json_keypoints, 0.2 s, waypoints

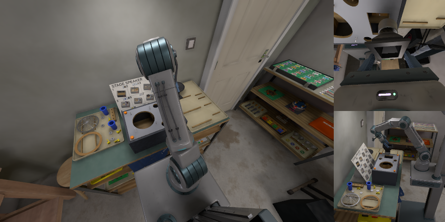R 448 -124 1148, -66 -10 -75, 14 -99 2, 86. Base. Camera -7 118 1598, 58 -27 -77, -42 -91 0
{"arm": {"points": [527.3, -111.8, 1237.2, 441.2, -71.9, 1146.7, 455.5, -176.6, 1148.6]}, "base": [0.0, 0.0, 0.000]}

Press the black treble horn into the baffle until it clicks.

{"arm": {"points": [514.6, -99.6, 1230.4, 433.4, -54.0, 1140.8, 434.7, -149.8, 1142.2]}, "base": [-0.2, 0.0, 0.000]}
